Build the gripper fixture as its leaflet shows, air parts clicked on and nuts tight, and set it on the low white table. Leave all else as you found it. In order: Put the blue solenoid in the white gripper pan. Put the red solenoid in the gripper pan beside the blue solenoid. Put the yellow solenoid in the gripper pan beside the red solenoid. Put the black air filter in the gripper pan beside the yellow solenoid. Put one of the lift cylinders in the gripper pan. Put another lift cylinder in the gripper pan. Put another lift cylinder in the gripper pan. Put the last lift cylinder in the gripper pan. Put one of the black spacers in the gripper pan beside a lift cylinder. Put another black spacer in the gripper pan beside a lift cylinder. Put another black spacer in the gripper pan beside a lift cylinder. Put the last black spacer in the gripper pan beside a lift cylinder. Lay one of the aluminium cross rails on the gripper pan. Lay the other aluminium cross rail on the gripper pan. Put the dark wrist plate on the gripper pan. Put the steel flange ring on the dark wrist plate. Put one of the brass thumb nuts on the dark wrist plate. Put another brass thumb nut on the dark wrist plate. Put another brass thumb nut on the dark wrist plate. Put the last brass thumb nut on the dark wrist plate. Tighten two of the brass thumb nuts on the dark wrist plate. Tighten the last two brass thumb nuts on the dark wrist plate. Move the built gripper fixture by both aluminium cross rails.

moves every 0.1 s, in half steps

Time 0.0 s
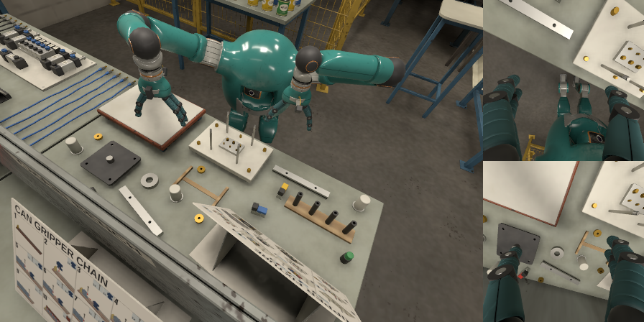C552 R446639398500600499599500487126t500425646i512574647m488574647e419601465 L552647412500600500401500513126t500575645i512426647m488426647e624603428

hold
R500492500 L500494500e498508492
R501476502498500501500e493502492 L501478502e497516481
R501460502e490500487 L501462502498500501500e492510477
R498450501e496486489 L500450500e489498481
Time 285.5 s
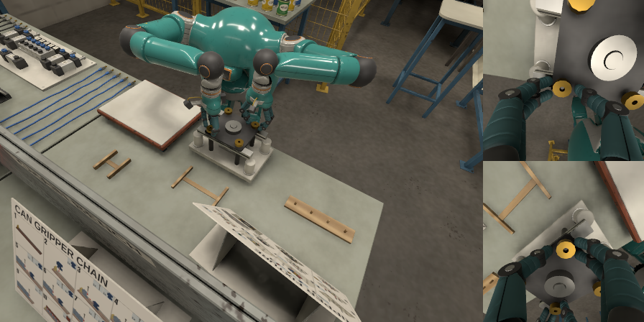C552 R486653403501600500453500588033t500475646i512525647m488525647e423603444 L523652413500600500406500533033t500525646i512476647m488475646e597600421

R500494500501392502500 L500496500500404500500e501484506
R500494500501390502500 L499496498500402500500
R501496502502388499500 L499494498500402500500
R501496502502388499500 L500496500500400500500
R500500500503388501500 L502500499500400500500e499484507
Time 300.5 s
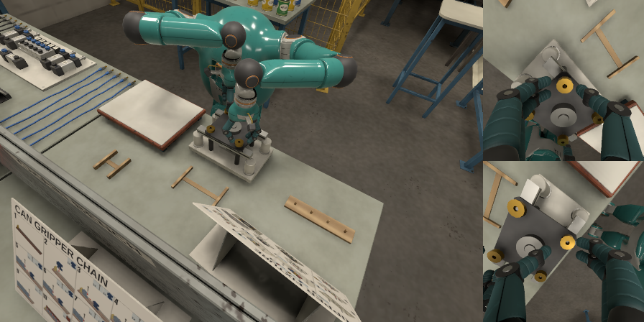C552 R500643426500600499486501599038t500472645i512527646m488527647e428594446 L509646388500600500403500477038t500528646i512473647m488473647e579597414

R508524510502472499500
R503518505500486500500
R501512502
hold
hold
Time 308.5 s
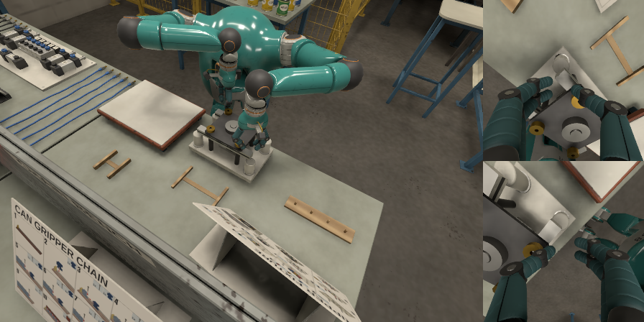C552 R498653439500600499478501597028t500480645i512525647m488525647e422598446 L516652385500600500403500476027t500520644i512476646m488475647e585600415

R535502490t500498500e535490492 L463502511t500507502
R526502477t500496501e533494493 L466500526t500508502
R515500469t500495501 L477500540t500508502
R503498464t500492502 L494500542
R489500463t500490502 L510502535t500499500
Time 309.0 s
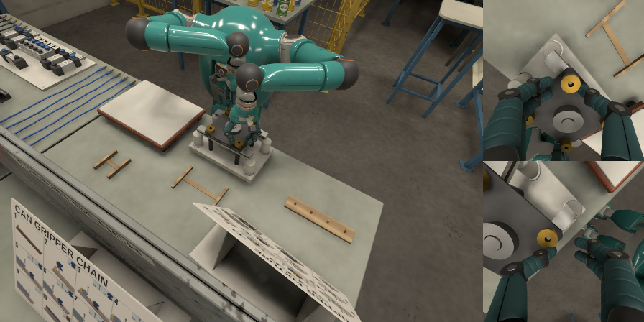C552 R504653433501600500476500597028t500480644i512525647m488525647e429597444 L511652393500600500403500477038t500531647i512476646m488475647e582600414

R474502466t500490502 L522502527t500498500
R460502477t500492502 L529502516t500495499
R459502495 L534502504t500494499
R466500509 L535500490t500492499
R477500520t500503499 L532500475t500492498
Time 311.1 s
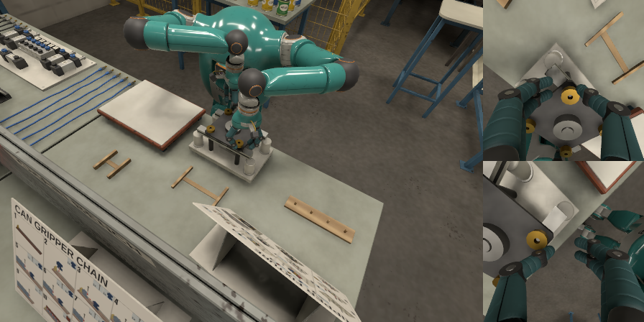C552 R503653437500600501477500597030t500478645i512525647m488525647e428597444 L511652387500600500403500476037t500530646i512476646m488475647e581600414

R504500466t500495501 L496500539
R490502465t500494501 L509500534t500499500
R476502470 L521500525t500497499
R464502481t500496501 L529500516t500496499
R461500496 L534500504t500494498
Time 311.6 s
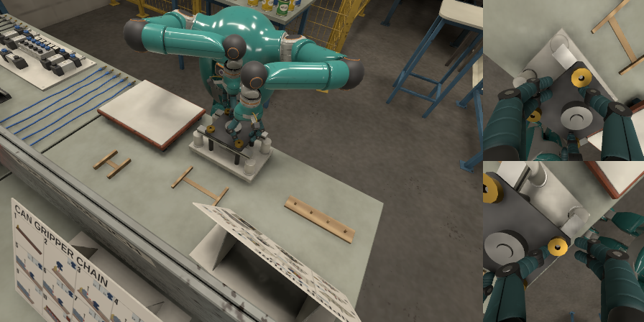C552 R500653429501600500477500597038t500470646i512525647m488525647e426599444 L514652396500600500403500477039t500532647i512476646m488475647e587599416

R465500510t500502500 L534500491t500493498
R471502523t500504499 L529500475t500493498
R482502530t500506499 L522500461t500495499
R495502537t500508499 L512502455
R511500537t500510498 L496502456t500501501
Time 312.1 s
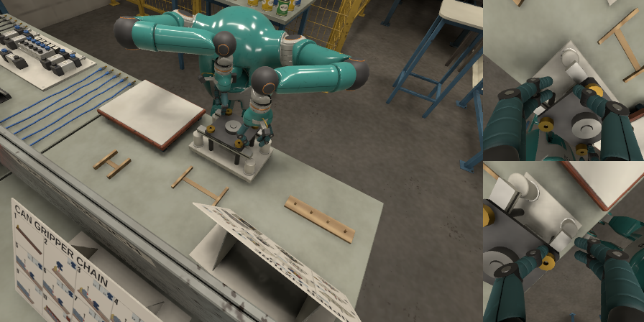C552 R493653434500600499478501598040t500468647i512525647m488525647e419598447 L521652389500600500403500477030t500523644i512476646m488475647e590601417

R528500535t500510498 L476500465t500502501
R541500525t500508498 L463500479
R542500506 L456500495t500502500
R533500489t500499500 L457500513e466492492
R524500477t500497501 L464500529t500501500e480488497
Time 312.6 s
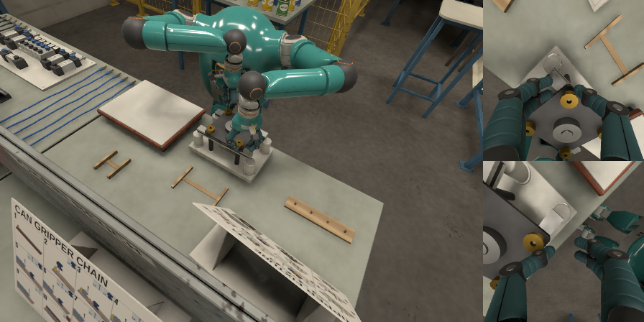C552 R502653438500600500477500597030t500478644i512525647m488525647e427597445 L511652385500600500403500477033t500525645i512476646m488475647e580601414

R514500472t500496501 L478498530
R504500466t500495501
R492500461t500494502 L498500501
R479500459t500494502 L499502498
R475500468t500495501
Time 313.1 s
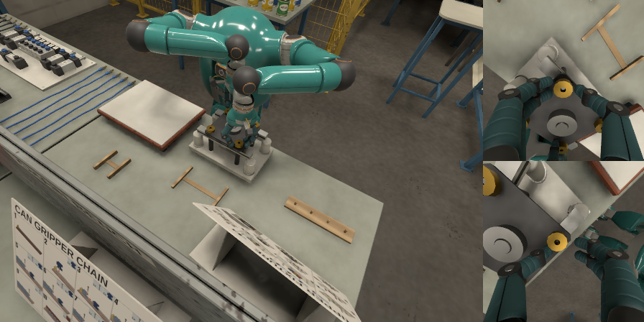C552 R502653429500600500477500597034t500474646i512525647m488525647e428599444 L508652389500600500403500477033t500526645i512476646m488475647e579600414

R488500486t500499500
R498500497t500501499
Rt500502499
hold
R500500500500474500500t500501500 L499498498500476500500
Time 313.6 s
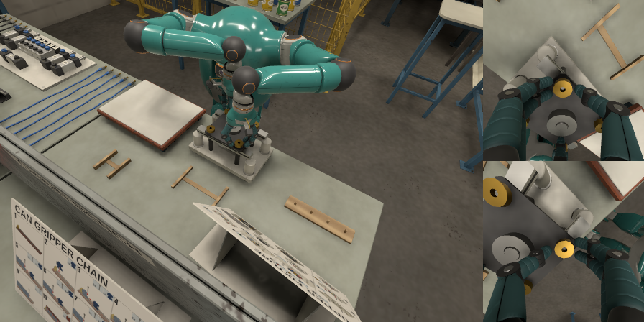C552 R501653427500600500477500597034t500474645i512525647m488525647e427599444 L508652389500600500403500477033t500526645i512476646m488475647e579600414

R500498500500428500500e502502499 L499496498500432500500
R500496500501398502500 L500496500500400500500
R500494500501390502500 L500496500500392500500
R501496502503386501500 L502498499500390500500
R500496500502386499500 L502500499500390500500
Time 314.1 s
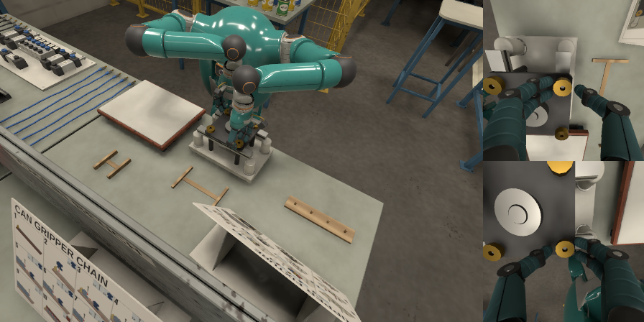C552 R501652427500600500410500543034t500474645i512525647m488525647e428602443 L508651389500600500454500411033t500526645i512476646m488475647e579597414

R500498500502388499500 L502504499500390500500e501484506
R501498502503386501500 L500506500500390500500
R501500502501386502500e501510497 L500502500500416500500
R498504501502386499500e495492503 L501502502500458500500
R498504501502388499500
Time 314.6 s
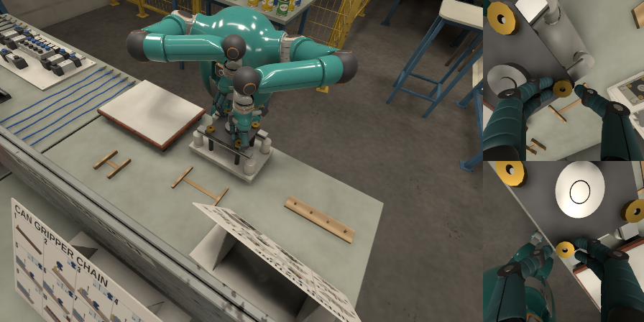C552 R501652427501600500419501441034t500474645i512525647m488525647e428605442 L509652389500600500533500405033t500526645i512476646m488475647e579595415

R498504501501388502500
R500506500503386501500e501512497
R500504500503386501500e499490503
R498502501502412499500
R498502501500458500500
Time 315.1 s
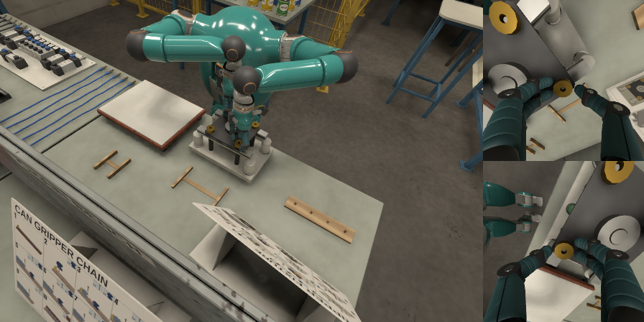C552 R500653427500600500506500400034t500474645i512525647m488525647e427606442 L509652389500600500533500405033t500526645i512476646m488475647e579594415

hold
hold
hold
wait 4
Rt500508500i500491500m500492500 Lt500492500i500508500m500508500
Rt500503499i500497499m500498499 Lt500497500i500502500m500502500
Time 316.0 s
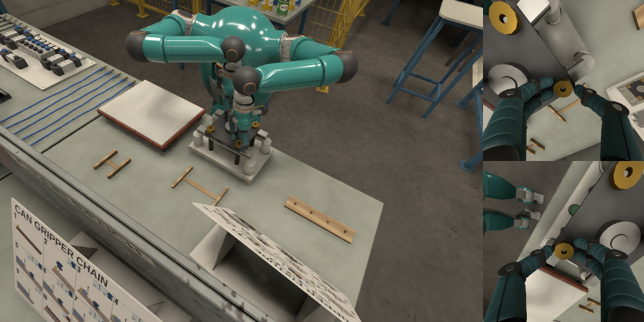C552 R500653427500600500510500401027t500477646i512521647m488522647e427606442 L509652389500600500533500405027t500523645i512479646m488478647e579594415

Rt500512496i500490497m500490497 Lt500489497i500509498m500509498
Rt500499500i500495500m500495500 Lt500501500i500505500m500505500
Ri500497501m500497501 Li500504500
Rt500507498i500497499m500497499 Lt500496499m500502500
R500500500t500519492i500489495m500489495 L500500500t500483494i500510496m500509496
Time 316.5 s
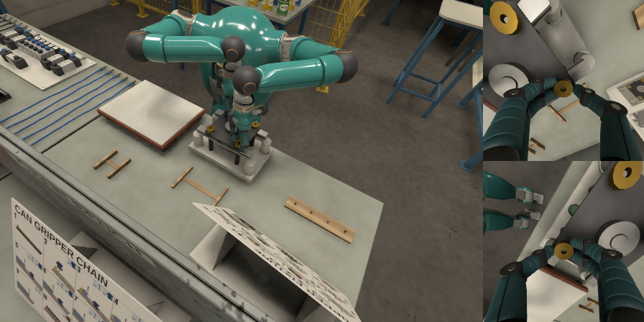C552 R500653427500600500510500401022t500479645i512518646m488518646e427606442 L509652389500600500533500405023t500522645i512482647m488483647e579594415

Rt500528486i500481491m500482491 Lt500473488i500517493m500516493
R500500500500506500500 L500500500500506500500t500472486i500519491m500518491
R500498500500516500500t500527488m500482493 L500498500500516500500t500472486i500521491m500519492
R500498500500538500500t500526488i500482493 L501498502500536500500t500473487
R499498498500566500500m500481493 L499498503500560500500
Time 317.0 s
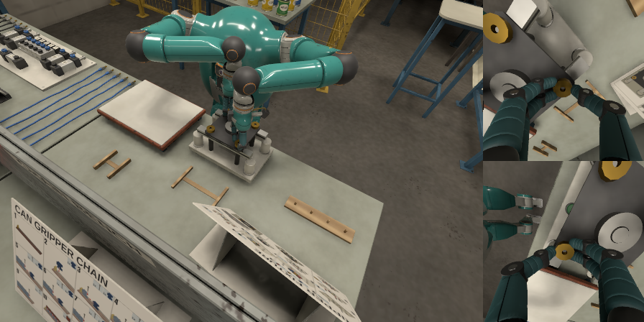C552 R500653428500600500489501401019t500481644i512516645m488518645e427606442 L508652389500600500513500401019t500519644i512482646m488484645e579595415

R499498498497584499500m500480492e498480505 L498498501500574500500
R499498498497590499500 L498498501500580500500
R500498500500590500500 L501498502500582500500
R500498500500590500500 L500498500500580500500
R500498500498578501500 L500498500500570500500e497504499
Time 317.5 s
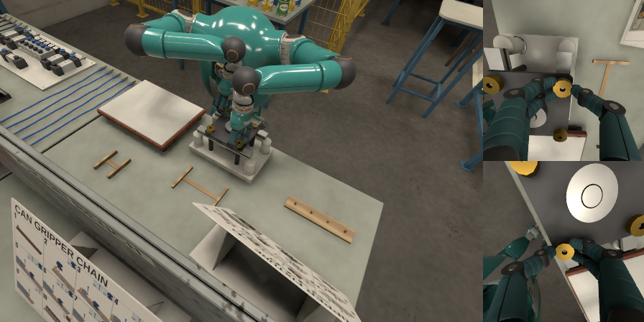C552 R501653427500600500419500441019t500481644i512516645m488518645e427602443 L508652389500600500442500418019t500519644i512482646m488484646e579598414

R498498501497558499500 L500498500500556500500
R498498501499536498500 L500498500500536500500
R499498503500516500500
hold
L500498500498500501500
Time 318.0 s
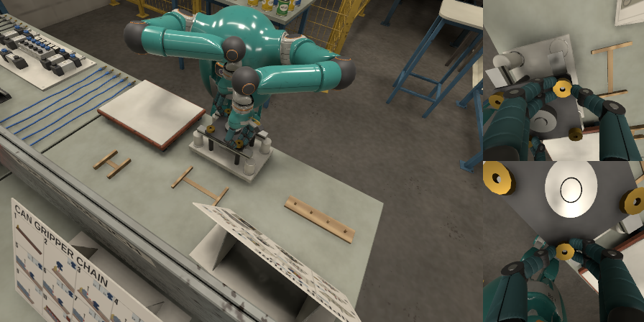C552 R501653427500600500408500462019t500482644i512516646m488518646e427600444 L508652389500600500426500433019t500519644i512482646m488484646e579599414

hold
hold
R500498500500546500500 L500498500500548500500
R500498500499594498500 L499498503500596500500
R500498500497612499500e500470509 L499498503500612500500
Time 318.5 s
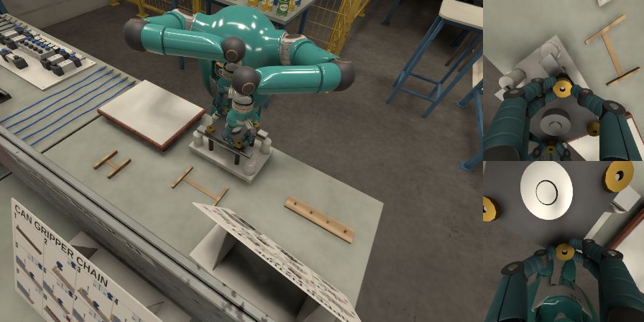C552 R500653427500600500400500506019t500482644i512516646m488518646e427598444 L508652389500600500404500473019t500519644i512482646m488484646e579600413

R500498500498610501500t500519492i500485494m500483494 L498498501500608500500e499504498
R501498502500584500500 L498498501500584500500
R501498502499554498500t500518493i500486495m500484494 L498498501500554500500
R501498502499526498500t500521491i500484493m500482493 L498498501500526500500
Rt500523489i500482492m500480492
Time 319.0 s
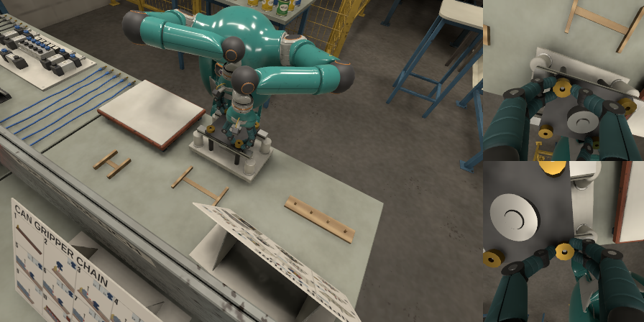C552 R500653427500600500419500558019t500481644i512517646m488519646e427593446 L508652389501600500404501528019t500518644i512482646m488483646e579601413

R503498501500500500500t500525488i500481491m500479491 L498498501499502503500i500523490
Ri500481492
hold
R503498501500506500500 L498498501500506500500
R501498502500546500500 L500498500500546500500
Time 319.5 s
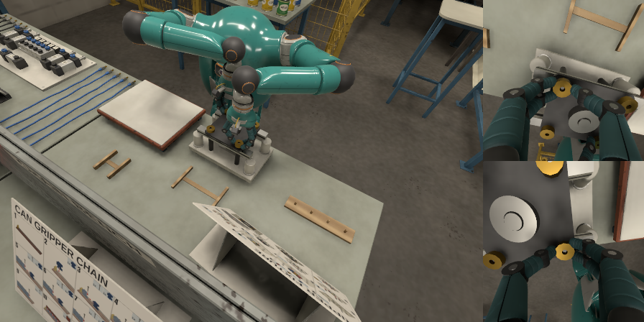C552 R500653427500600500423500564019t500482644i512517646m488519646e428593446 L508652389500600500406500535019t500518644i512482646m488483646e579601413

R501498502497590499500 L500498500500590500500
R501498502497608499500 L501498502500610500500
R501498502497608499500 L498496501500608500500
R503498501498584501500 L498498501503584501500
R503498501500554500500 L498498501501554502500e500500500
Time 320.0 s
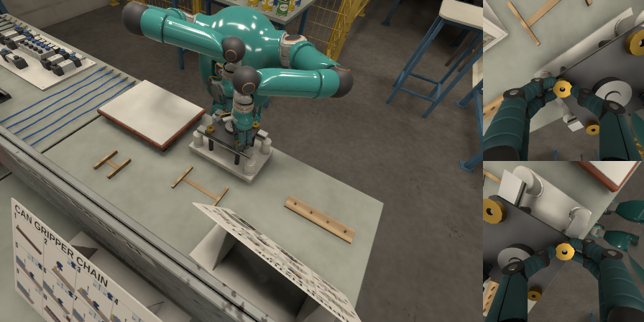C552 R500653427499600500500500600019t500482644i512516646m488518645e428588448 L509652389500600500467500594019t500519644i512482646m488483646e579605412

R503498501499526498500 L498496501500526500500
R503498501499508498500 L498496501500508500500
hold
hold
hold
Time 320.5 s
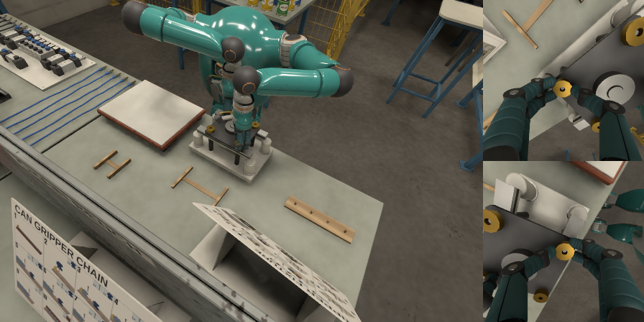C552 R500653427500600500508500600019t500482644i512516646m488518645e428587448 L509652389500600500474500597019t500519644i512482646m488484646e579604412

hold
R502498499498546501500 L498496501500548500500
R502498499498594501500e510470513 L498496501500596500500
R502498499497612499500 L500496500501612502500
R502498499497608499500 L498498501503608501500
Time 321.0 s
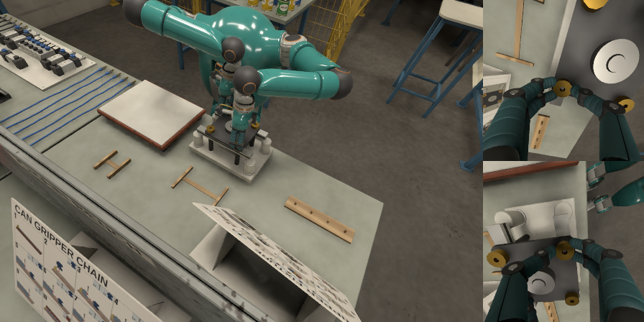C552 R500653427500600500567500574019t500482644i512516646m488518645e429583450 L509652389500600500539500592019t500519644i512482646m488484646e580607412

R502498499497584499500 L498496501500584500500
R501498497498554501500 L499496503500554500500
R501498497500528500500 L499496503500528500500
Lt500475488
hold
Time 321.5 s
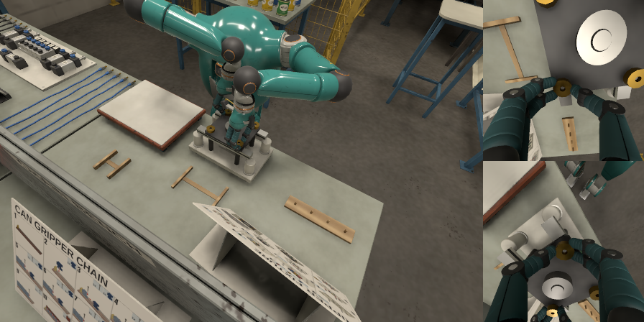C552 R500653427500600501589500546019t500482644i512516646m488518645e430580452 L509652389500600500568500573018t500518644i512482646m488484646e579608412

hold
R501496497t500513495i500490496m500489496 Lt500487495i500512496m500509497
R501494497498498501500t500501500i500499500m500499500 L499494503502498499500t500499500i500501500m500501500
R501492497498488501500t500498500i500501500m500501500 L499492503502490499500t500501500i500499500m500499500
R501490497500474500500t500497500i500502500m500502500 L497490504500476500500t500503500i500498500m500498500e499486503
R501492497500448500500t500497499i500503499m500503499 L497492504500448500500t500503499i500497499m500497499e499486503
R502496499500426500500m500503500 L498496501500424500500e502488503
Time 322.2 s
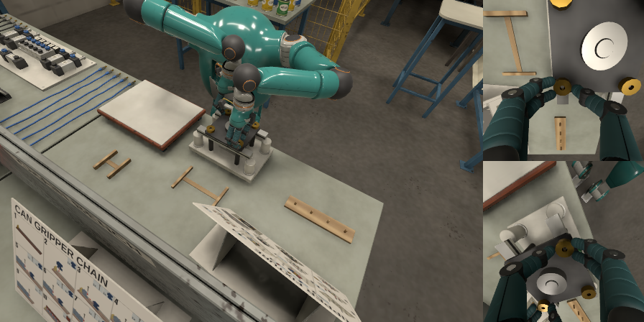C552 R500652427500600500577500564025t500478645i512520646m488521646e430581451 L509650390500600500551500586025t500522645i512479647m488481646e579606412

R500500500500416500500t500499500m500501500 L500502500500414500500m500498500
R500504500502414499500 L500504500500412500500m500499500
R500506500503414501500t500499501i500503501m500501501 L500506500500412500500t500501501i500499501m500497501
R502504499501414502500t500498501e500518491 L499504498500414500500t500502501
R502504499500414500500i500503501m500502501 L500504500500414500500i500499500m500497500
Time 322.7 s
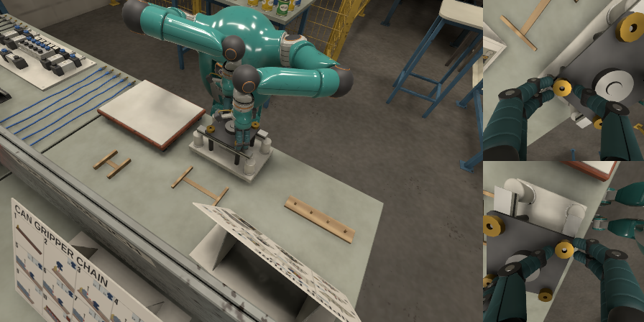C552 R500652427499600500507500600030t500476645i512522646m488523646e428587448 L508651389500600500472500596030t500524645i512476647m488478646e579605412

R502504499502420499500 L500502500500418500500m500498500
R500502500500452500500t500499500 L500502500500448500500e502488503
R500500500500484500500 Lt500501500
R500500500i500501500
L500498500
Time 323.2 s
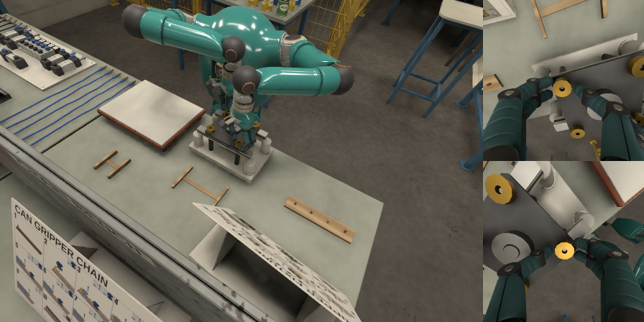C552 R500653427500600500469500595032t500475645i512524646m488524647e428590447 L508652390500600500437500578032t500525645i512476646m488476646e579603413

Rt500504500i500496500m500496500 Lt500497500i500503500m500504500
Rt500510500i500490500m500495500 Lt500492500i500507500m500507500
Rt500507500m500495500 Lt500493498i500505499m500505499
Rt500505500i500495500m500495500 Lt500498500i500502500m500502500
Rt500505499i500497499m500496499 Lt500499500i500501500m500501500
Rt500515494i500489496m500488496 Lt500488496i500509497m500509497
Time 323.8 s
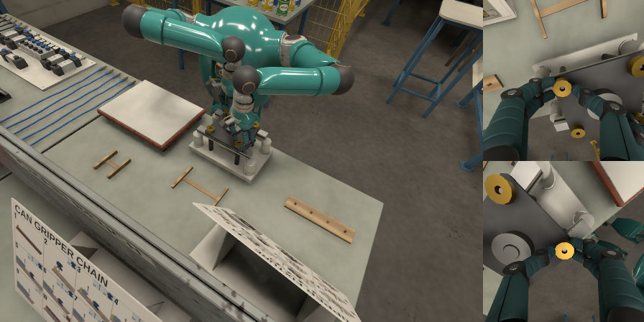C552 R500653427500600500470500595022t500481646i512518647m488520647e428590447 L508652389500600500438500578023t500520645i512479646m488480646e579603413

Rt500524488i500482492m500481492 Lt500478491i500518494m500518494
Rt500524488i500482492 Lt500474487i500522491m500521491
R500498500500502500500i500482493m500481493
R501498502500510500500t500523489i500482493 L500500500500510500500t500477489i500519493m500518493
R501498502500526500500t500524489i500481493m500481493 L500498500500526500500t500478490i500517494m500517494
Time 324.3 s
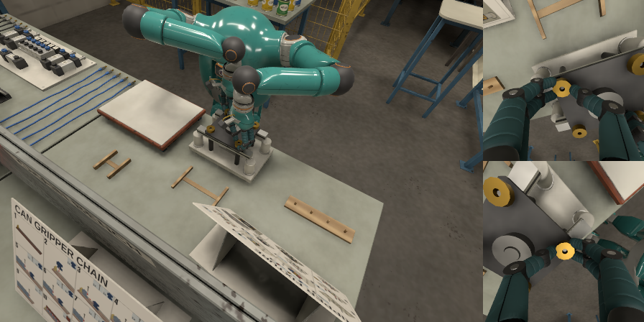C552 R500653427500600500476500597018t500482645i512517646m488519646e428590447 L508652389500600500442500582018t500518644i512482646m488483646e579603413

R498498501498554501500t500519492i500486495m500485495 L500498500500550500500t500482493i500514495m500514495
R498498501498582501500i500485495 L500500500500570500500t500480491i500516494m500516494
R498498501499594498500t500521491i500484494m500483494e507472512 L500500500498582501500t500477489i500519493m500518493
R501498502499594498500t500523489i500483493m500481493 L500500500500582500500t500474487i500521492m500520492
R501498502497576499500 L500500500500568500500
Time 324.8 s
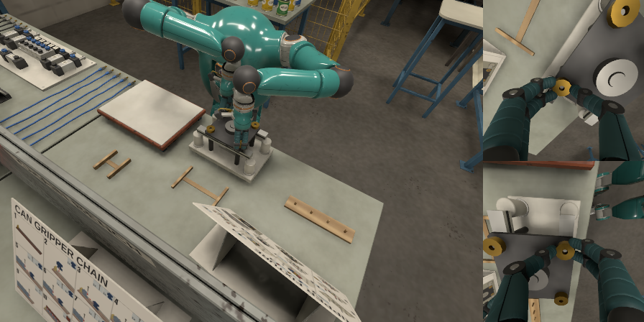C552 R499653427499600500548500587018t500482645i512515646m488519647e429584450 L509652390501600500504500600018t500518644i512481646m488484646e579605412

R503498501500552500500i500485494m500482493 L497500499501550502500m500519492
R504498500500528500500 L496500500501528502500i500522491
Rt500522490i500489495m500481493
Lt500475488m500514494
hold
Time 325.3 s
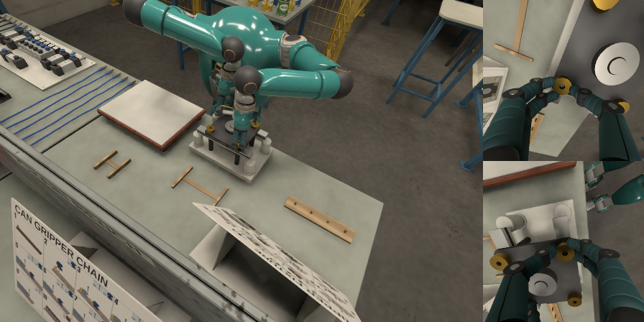C552 R499653427499600500563501578017t500482645i512513645m488520647e429582451 L510652389500600500520500598017t500517644i512480646m488487645e580606412

R507498496499506498500t500520491i500491496 L492500502501508502500
R505498497499534498500 L494500501501538502500t500476488i500522491m500513494
R504498495497564499500 L494500501500568500500
R504498495497578499500 L492500502500582500500t500478489m500511495e495502498
R505498493496578497500i500495498 L490500503501582502500e495500498
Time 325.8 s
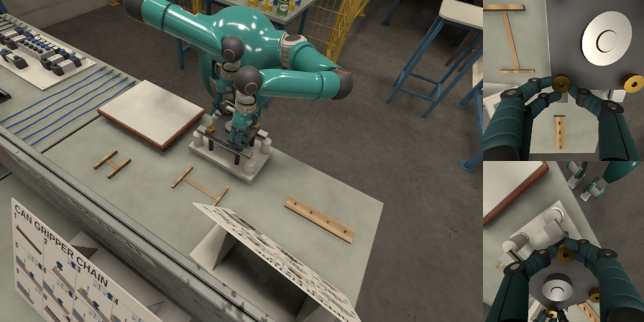C552 R499653429499600501591501541015t500483645i512508644m488522647e430579452 L511652388501600499563500577014t500515643i512477647m488491644e580607412

R504498491496566497500t500519492i500498499m500481494 L489500504501570502500t500479490i500527489m500507497
R505498488497550499500t500518492i500495497m500481494 L487502510503552501500t500480491i500525491m500507497
R503498485497528499500t500516493i500497498m500481494 L489504509503530501500t500485493
Rt500515493i500498498m500482494 Lt500486494i500525491
Lt500488495i500525492m500503499
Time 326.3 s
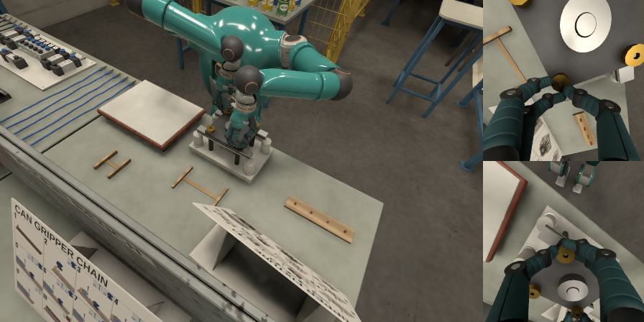C552 R499653429500600501599500513013t500485644i512506643m488523647e431577454 L511651388501600499583499555005t500509641i512476648m488497642e580607412

Rt500514494 L488506511502504503500t500489496i500523492m500501499
Ri500498499 Lt500490497i500523493
Rt500515494 Lt500491497i500522493m500500499
R502498487t500511495m500486496 L489506509t500494498i500516496m500499500
R502500492500500500500t500504499i500500499m500495499 L493502504501502502500t500498499i500506499m500500499
R503500498t500499500i500501500m500501500 L497498502500500500500t500501500i500500499m500499500
Rt500498500i500503500m500502500 L498498501t500503500i500498499m500498500
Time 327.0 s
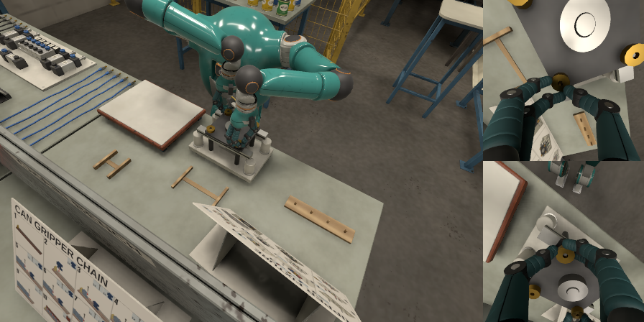C552 R499653429500600502599500513015t500483645i512507643m488523647e431577454 L511651388501600499583499555006t500509642i512475648m488497642e580607412

R502502499t500497499i500504500m500504500 Lt500504500i500497499m500496500
Rt500496500i500505501m500504500 Lt500504500i500495500m500495501
R501500497t500490500i500517502m500509499 L500498500t500512503i500494500m500478504
R499490498i500521503 L499490498t500513503i500498499m500473504
R500478500i500516502m500505499 L499480498t500512503i500502499m500471504
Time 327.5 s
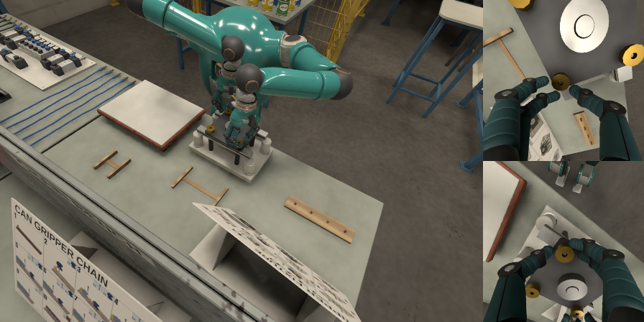C552 R500652429500600501599500513034t500474645i512520645m488531647e431576454 L511650388501600499584500555027t500520644i512469647m488482645e580607412

R501472502i500507501m500498500 L500474500t500508501m500486502
R501474502i500501501m500495501 L501474502t500504501m500499501
R500484500 L500484500
Rm500497500 Lt500501501i500501500m500505500
hold
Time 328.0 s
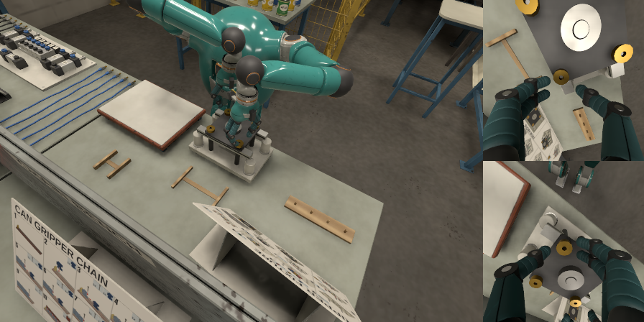C552 R500647429500600501599500513039t500472645i512527647m488528647e431574455 L511644388501600499584500555038t500528645i512472647m488472646e579605412

Rt500500501
R500498500500498500500 L501502502500498500500
R500488500500492500500 L497506504500486500500
R500478500500482500500 L495510503500468500500
R502478499500456500500 L497508502500442500500
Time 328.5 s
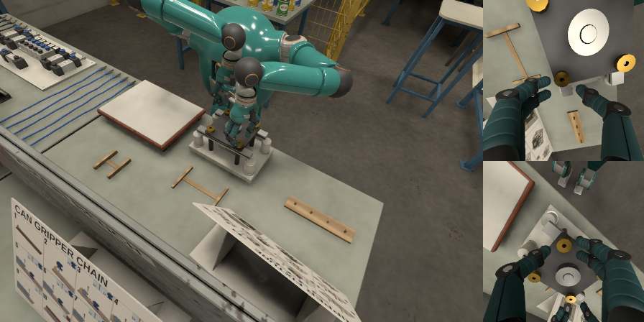C552 R500644429500600501597500524039t500471646i512527647m488527647e431574456 L510646389501600500573500569038t500528646i512473647m488473646e579605412

R501484497500430500500 L498502501500418500500
R502490495502416499500 L500500500500404500500e502488503
R503492494503412501500 L500500500498398501500
R503500494500410500500e499520487 L500500500498394501500
R502508495500410500500 L500498500501398502500
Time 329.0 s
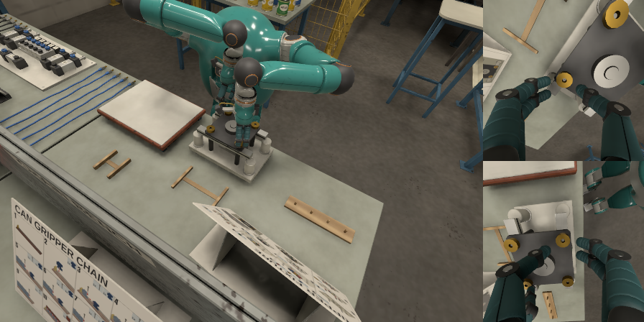C552 R500642427499600500550500587039t500472646i512527647m488527647e430579452 L510646389501600500488500599038t500528646i512473647m488473646e579602413

R501514497500414500500 L500500500501402502500
R502514499502422499500 L502502499500410500500
R502510499502432499500 L502500499498422501500e505488504
R500510500500444500500 L500500500498434501500
R498510501500458500500 L498498501500448500500
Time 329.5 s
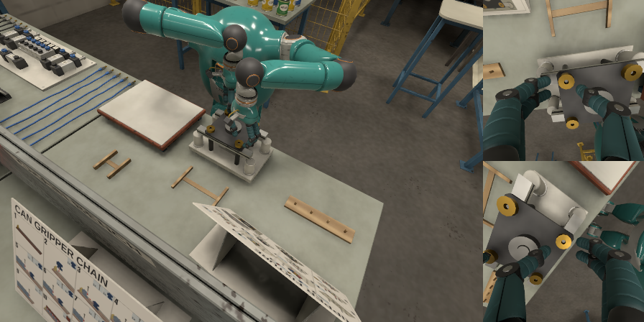C552 R500645427500600500487500599039t500472646i512527647m488527647e428586449 L510646389500600500423500564038t500528646i512473647m488473646e580600414

R500512500500472500500 L498502501500462500500
R500510500500486500500 L498504501500478500500
R500510500 L498506501
L497504504
R500502500500500500500
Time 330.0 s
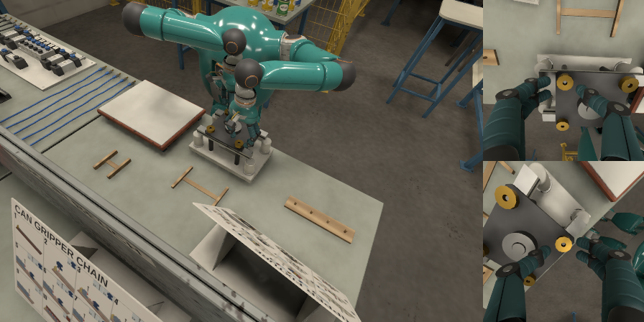C552 R500648427500600500478500597039t500472646i512527647m488527647e428588448 L509647389500600500415500553038t500528646i512473647m488473646e579600414

L500500500
hold
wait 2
R499510498t500503500i500498500m500499500 L496510500t500498499i500501500m500501500
R500520496t500507498i500495499m500496499 L493520499t500493498i500505499m500504499
R501524497502500499500t500503499i500498500m500498500 L496524500t500498500i500502500m500501500
